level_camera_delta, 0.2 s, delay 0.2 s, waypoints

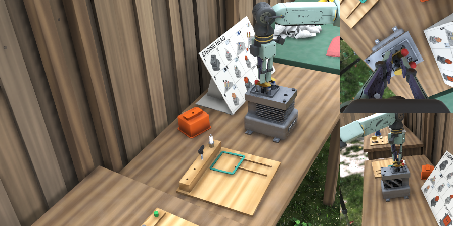R 259 847 1449, 0 100 0, -39 0 92, 20. Base. Camera 1088, -6 56 83, 99 11 0

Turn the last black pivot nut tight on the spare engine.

R498501500500408500500 B499500500
